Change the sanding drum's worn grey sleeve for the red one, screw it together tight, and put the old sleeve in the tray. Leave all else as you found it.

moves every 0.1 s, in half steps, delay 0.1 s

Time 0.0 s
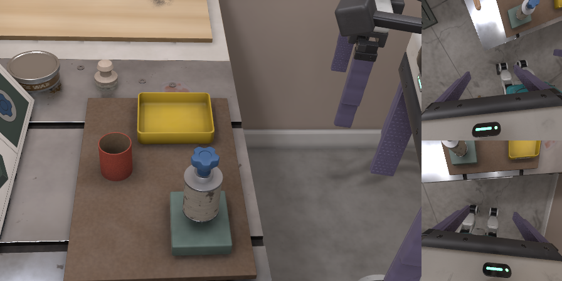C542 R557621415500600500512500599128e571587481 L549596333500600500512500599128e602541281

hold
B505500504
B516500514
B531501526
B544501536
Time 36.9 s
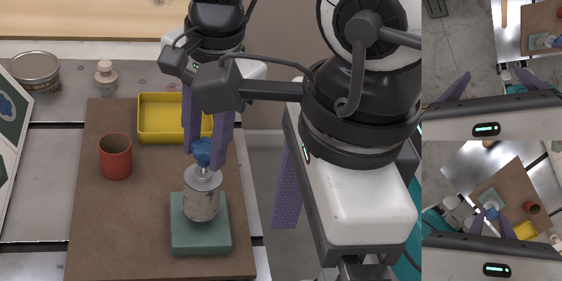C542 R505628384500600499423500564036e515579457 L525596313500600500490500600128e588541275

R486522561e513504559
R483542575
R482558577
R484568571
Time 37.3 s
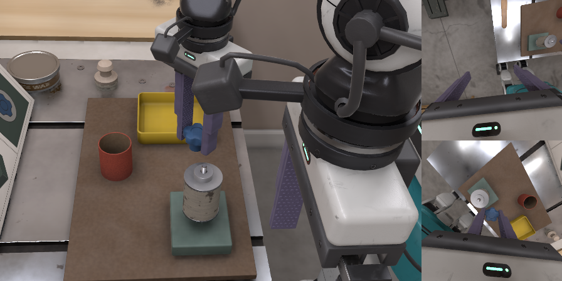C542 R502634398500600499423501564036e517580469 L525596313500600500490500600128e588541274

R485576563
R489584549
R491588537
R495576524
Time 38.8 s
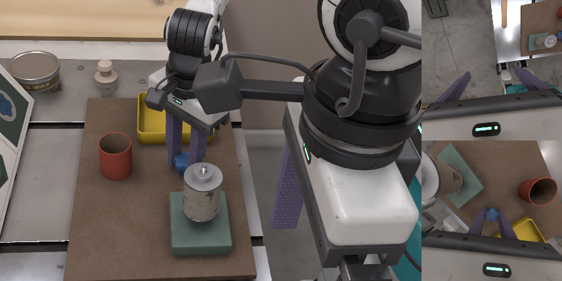C542 R498664413500600500423500564042e522596485 L525596313500600500490500600128e588541275

hold
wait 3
R500484500
R501464498
R500436494
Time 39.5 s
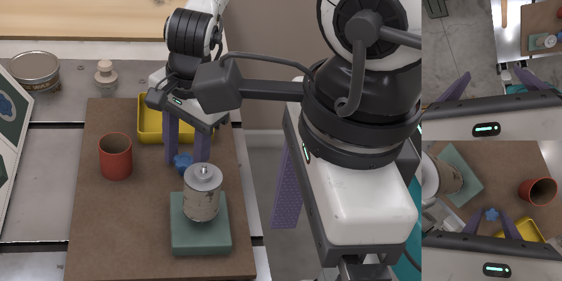C542 R499663413500600499423500564052e522596485 L525596313500600500490500600128e588541275

R503416488500500500494
R506408474
R509410461
R514418445501500498504
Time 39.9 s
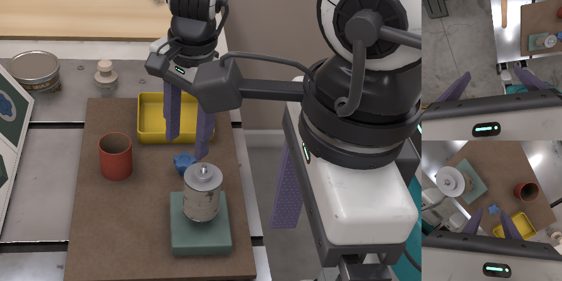C542 R499646410500600499423500564052e521588482 L525596313500600500490500600128e588541275

R515428431e483448435
R518442419e483454424
R520456418
R517476431
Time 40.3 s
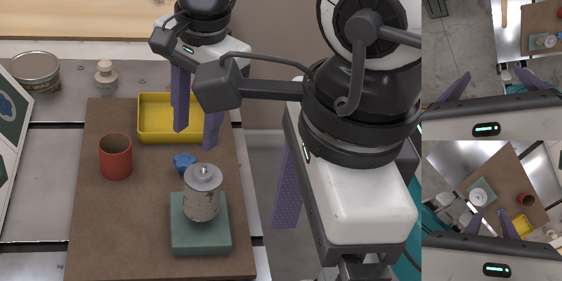C542 R503630395501600500423501564046e517578467 L525596313500600500490500600128e588541275

R512494449
R505506472
R501514492
R500512500
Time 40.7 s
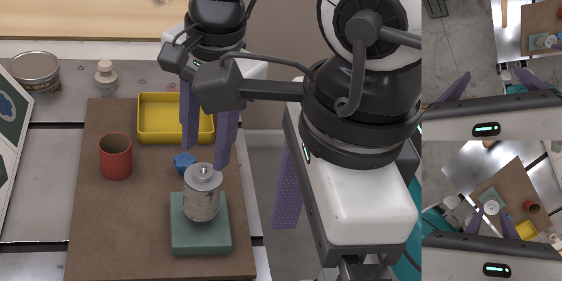C542 R506627384501600500423500564046e516576456 L525596313500600500490500600128e588541275

hold
hold
hold
hold
R500518500501500503500
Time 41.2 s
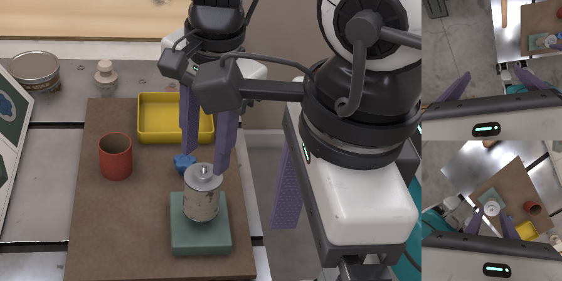C542 R506629384501600499423501564046e515576457 L525596313500600500490500600128e588541275

R499534502
R497536501
R498528499
R500516500
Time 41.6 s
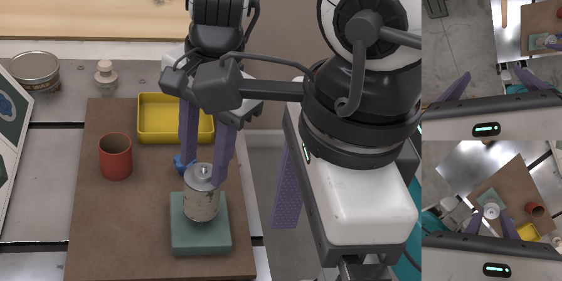C542 R505635384499600500423500564046e515579457 L525596313500600500490500600128e588541275

hold
hold
R500500500500500500460
R500500500500500500460
R500500500500500500460
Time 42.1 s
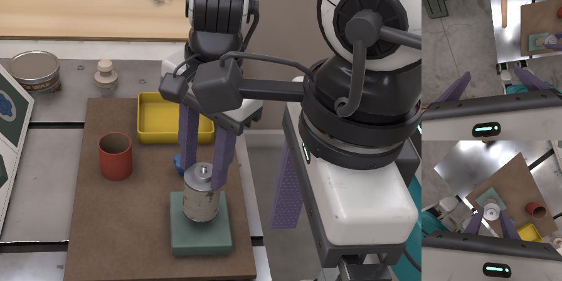C542 R505637384499600500423500564045e515580458 L525596313500600500490500600128e588541275

R500500500500500500465
R500500500
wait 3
R500486500
R500470500
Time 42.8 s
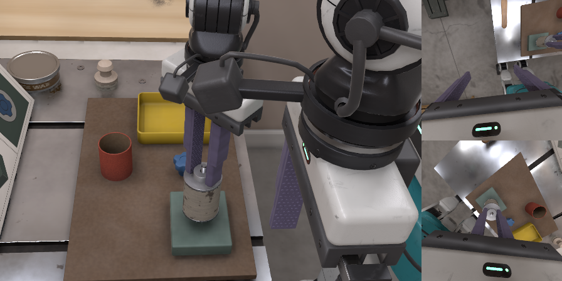C542 R506636384499600500423500564026e515580458 L525596313500600500490500600128e588541275

R500462500
R500464500
R500478500
R500492500
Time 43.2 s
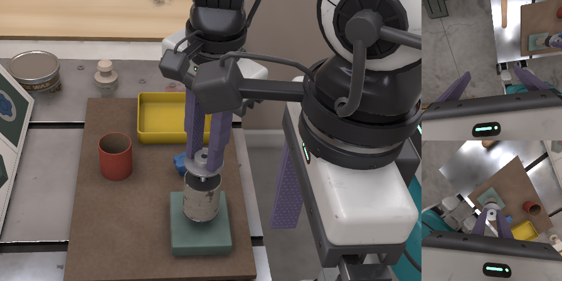C542 R505629384499600500423500564026e515577457 L525596313500600500490500600128e588541275

hold
hold
R493490501500502500500
R481484503500504500500
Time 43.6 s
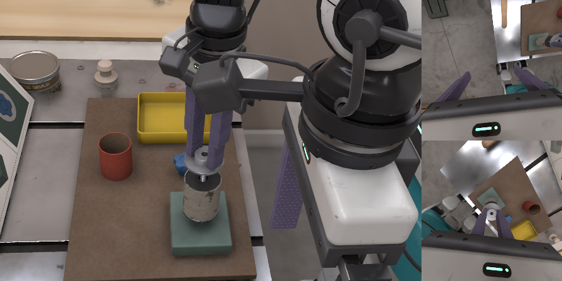C542 R505628384499600500423500564026e515576457 L525596313500600500490500600128e588541275

R457500506500506500500
R433522512500508500500e497510501
R423546514500510500500
R423564514499512502500
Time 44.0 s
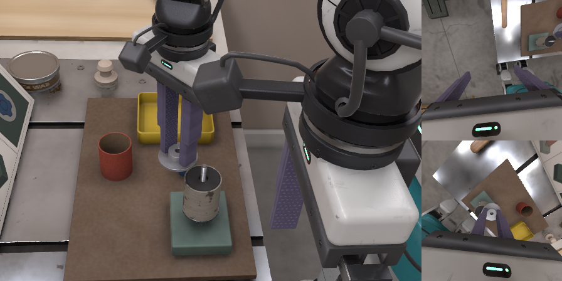C542 R494630386500600500427500568026e515577456 L525596313500600500490500600128e588541275

R433576512499514502500
R442582511499514502500
R451588508499512502500
R463590507499512502500
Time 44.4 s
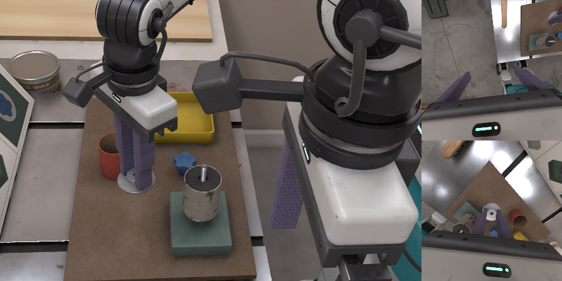C542 R480647388500600500434500575026e513585455 L525596313500600500490500600128e588541275

R478580502501508503500
R489562500501504503500
R496540500
R500522500
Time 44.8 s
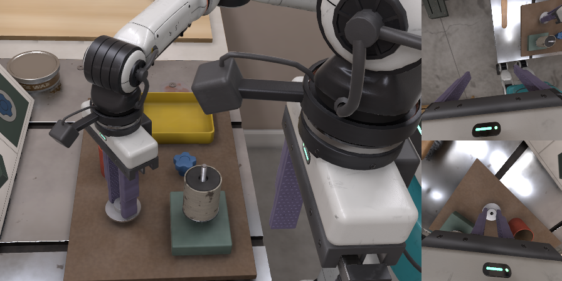C542 R475663389499600501438499578026e512594454 L525596313500600500490500600128e588541275

R500510500
hold
hold
hold
R500500500498500499517
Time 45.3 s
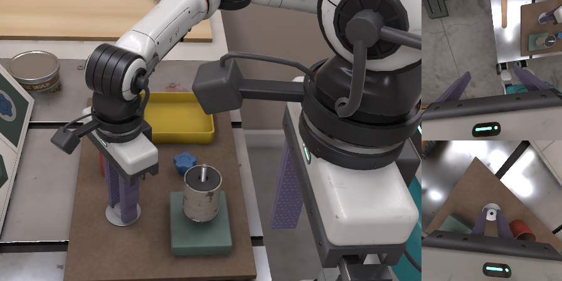C542 R475665389499600500438499578026e512596454 L525596313500600500490500600128e588541275

hold
hold
hold
hold
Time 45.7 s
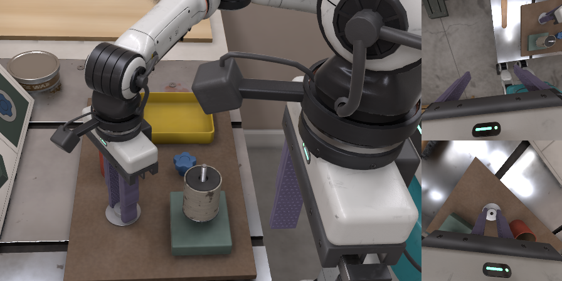C542 R475665389499600500438500578026e512596455 L525596313500600500490500600128e588541275

hold
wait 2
R502484501
R504464500500500500531
R510438497
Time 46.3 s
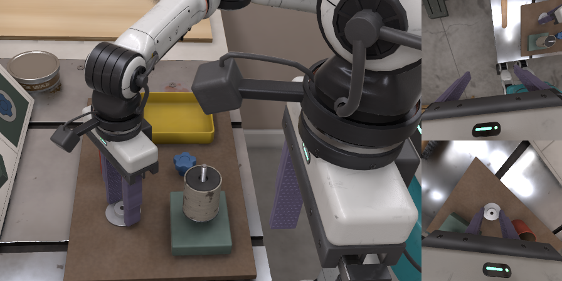C542 R475664389499600500438500578043e512595455 L524596313500600500490500600128e588541275

R519420497
R530410495
R544412492
R558418491e509452504
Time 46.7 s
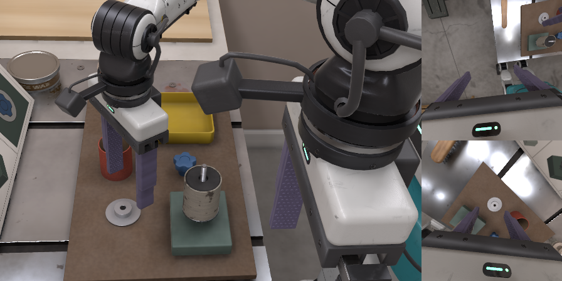C542 R480647388499600499438500578074e513587456 L525596313500600500490500600128e588541275

R567426488e510454502
R577438486e510462502
R581452486501500498500
R567472488
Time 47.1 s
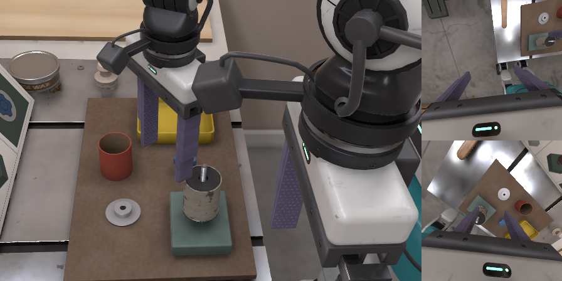C542 R494631386499600499438500578074e515577457 L525596313500600500490500600128e588541275

R549492492
R526508495
R508514497
R500512500
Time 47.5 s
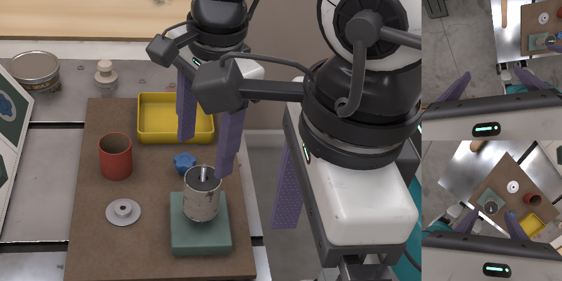C542 R506627384499600500438499578074e516575457 L525596313500600500490500600128e588541275

R500504500
hold
hold
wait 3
R500516500
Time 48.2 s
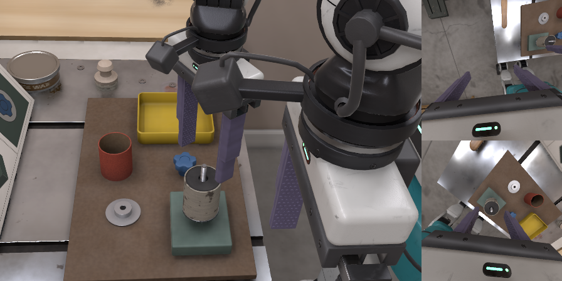C542 R506629384499600500438500578074e516576457 L525596313500600500490500600128e588541275

R500532500
R500546500501500498500
R500556500
R500562500
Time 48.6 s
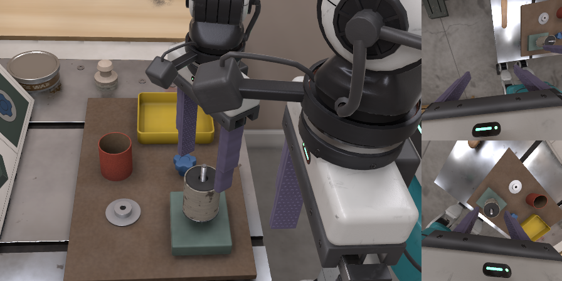C542 R506635384500600500438500578074e515579457 L525596313500600500490500600128e588541274

R500558500
R500542500
R500526500
R500512500
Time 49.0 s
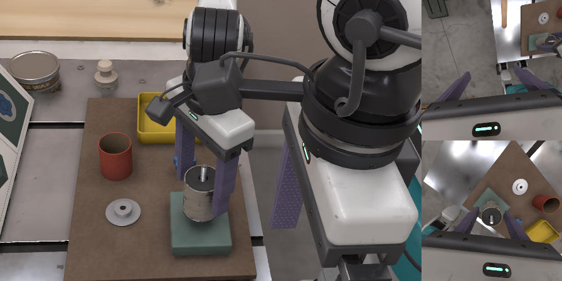C542 R506647384500600500438500578074e513585458 L525596313500600500490500600128e588541274

R499504502
hold
R500500500500500500473
hold
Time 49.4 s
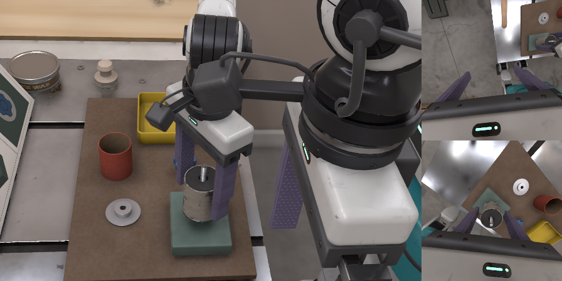C542 R506649384500600500438500578074e513586458 L525596313500600500490500600128e588541274

hold
hold
hold
hold
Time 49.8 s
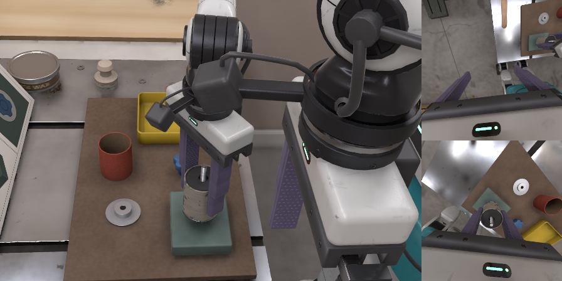C542 R506649384500600500438500578053e513586458 L525596313500600500490500600128e588541274

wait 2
R500488500500500500490e503486503
R500472500
R500450500
R500434500
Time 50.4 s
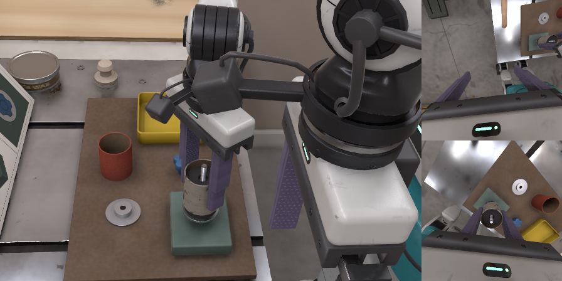C542 R506645384500600500438500578053e514584458 L525596313500600500490500600128e588541275

R500426500
R500428500
R500440500
R500458500
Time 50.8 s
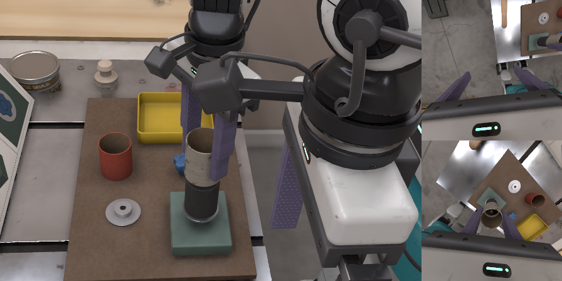C542 R506629384500600500438500578053e515576457 L525596313500600500490500600128e588541275

R500480500
hold
R500500500
hold
R499500502
R497496512500502500500
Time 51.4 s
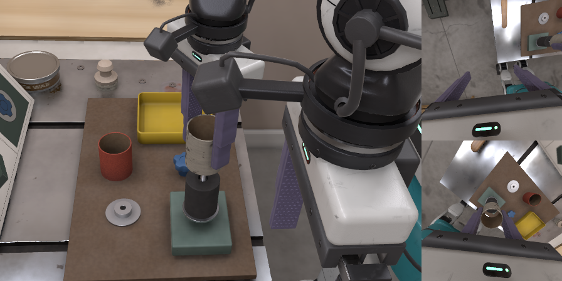C542 R506625384500600500438500578053e516574456 L525596313500600500490500600128e588541275

R494492530
R487498558500504500500
R482506581500508500500
R480516593500508500500e522514580
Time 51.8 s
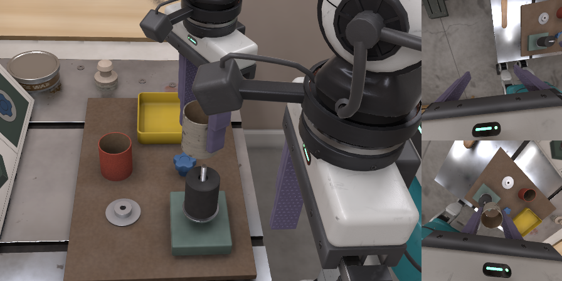C542 R503624393500600500440500580053e517575463 L525596313500600500490500600128e588541274

R479520595503508499500e526518580
R479524595503510499500e529522577
R481530594500510500500e535524574
R480534593500510500500
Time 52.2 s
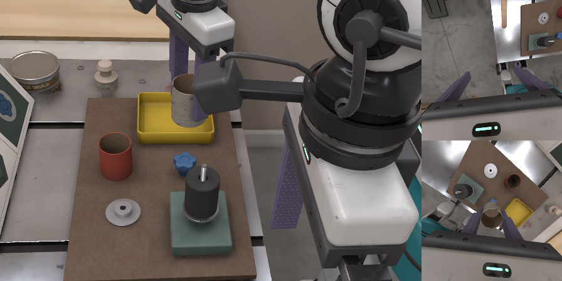C542 R499629414500600500446500584053e523579481 L525596313500600500490500600128e588541274

R480538591503510499500
R482544588503510499500
R482552581502510501500
R484560567502508501500
